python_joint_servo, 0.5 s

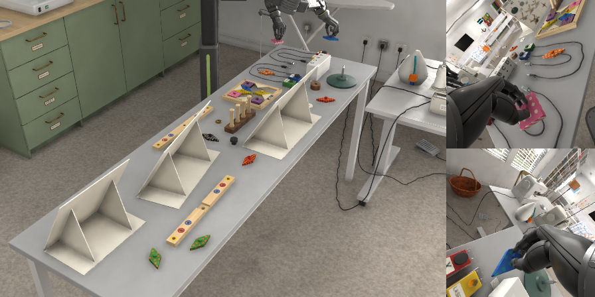R joints 74 39 -95 97 38 -66 80, 580 -153 175, 0 0 -100, 99 -12 0, 8, tips 13 28 105, 20 48 106, 5 49 105, -8 34 51, -18 33 47. L joints 46 28 -95 125 19 -64 44, 291 -54 114, 0 0 -100, -50 87 0, 8, tips 12 -29 105, 20 -49 105, 6 -50 106, -8 -34 51, -18 -34 46. Torso joints 843. Base. Camera 107 -2858 1249, -4 82 -56, 100 4 -1
right.servo_j([1.292, 0.687, -1.666, 1.695, 0.659, -1.144, 1.394])
right.gripper.move(0.008)
right.move_thumb(0.013, 0.028, 0.105)
right.move_index(0.020, 0.048, 0.106)
right.move_middle(0.005, 0.049, 0.105)
right.move_ring(-0.008, 0.034, 0.051)
right.move_little(-0.018, 0.033, 0.047)
left.servo_j([0.800, 0.487, -1.662, 2.184, 0.324, -1.110, 0.760])
left.gripper.move(0.008)
left.move_thumb(0.012, -0.029, 0.105)
left.move_index(0.020, -0.049, 0.105)
left.move_middle(0.006, -0.050, 0.106)
left.move_ring(-0.008, -0.034, 0.051)
left.move_little(-0.018, -0.034, 0.046)
torso.move(0.843)
base.move(0.000, 0.000, 0.000)

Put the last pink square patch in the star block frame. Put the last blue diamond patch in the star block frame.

right.servo_j([1.292, 0.700, -1.666, 1.707, 0.658, -1.140, 1.395])
right.gripper.move(0.000)
right.move_thumb(0.013, 0.032, 0.104)
right.move_index(0.020, 0.045, 0.105)
right.move_middle(0.005, 0.047, 0.104)
right.move_ring(-0.008, 0.034, 0.052)
right.move_little(-0.018, 0.033, 0.048)
left.servo_j([0.798, 0.475, -1.663, 2.183, 0.319, -1.123, 0.763])
left.gripper.move(0.000)
left.move_thumb(0.013, -0.035, 0.103)
left.move_index(0.019, -0.046, 0.104)
left.move_middle(0.006, -0.046, 0.104)
base.move(-0.013, -0.027, -0.043)
